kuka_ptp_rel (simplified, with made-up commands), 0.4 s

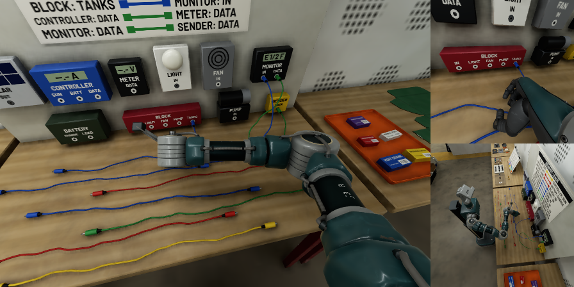R joints 72 25 -85 105 28 -82 125, 590 55 36, 26 42 -87, 84 -54 -1, 14, tips 17 27 106, 17 68 108, 7 43 74, -10 40 66, -22 39 60. Torso joints 656. Base. Head -12 45. Camera 134 -19 520, 69 -15 -71, -21 -98 0

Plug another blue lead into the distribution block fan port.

PTP_REL {A1 -2.08, A2 -0.30, A3 -0.80, A4 -1.33, A5 -2.34, A6 1.56, A7 0.52}
GRIP(14.1)
